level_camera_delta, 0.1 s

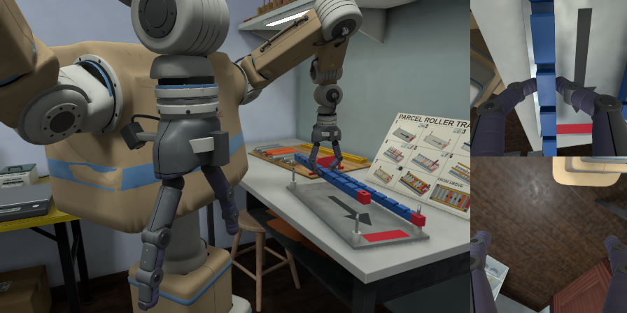R -46 183 309, 0 100 0, 49 0 87, 126, tips 0 -74 146, 0 74 147. L 271 296 954, 0 100 0, 98 0 20, 13, tips 0 13 145, 0 -16 146. Base. Camera 428, -1 24 97, 100 3 0

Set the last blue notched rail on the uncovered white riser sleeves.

R500500500i500500500 L490504494501500501487t500474485i500540475
